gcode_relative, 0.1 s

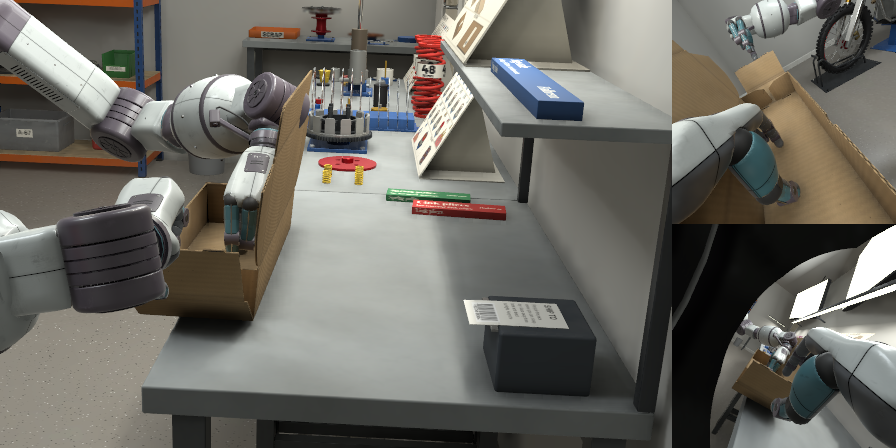R 636 -364 876, 3 67 -74, 2 74 68, 27, tips 21 25 153, 22 90 155, 9 54 93. L 668 4 763, -10 0 -99, 0 100 0, 44, tips 22 -13 153, 21 -102 155, 8 -54 93. Base. Camera 867 -1323 1221, -3 96 -29, 100 5 4

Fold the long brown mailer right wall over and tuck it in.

T1 G91 G1 X-0.8 Y-0.1 Z0.4 A0.0 B0.0 C0.0 S26.4
T2 G91 G1 X0.0 Y0.0 Z0.0 A0.0 B0.0 C0.0 S29.2
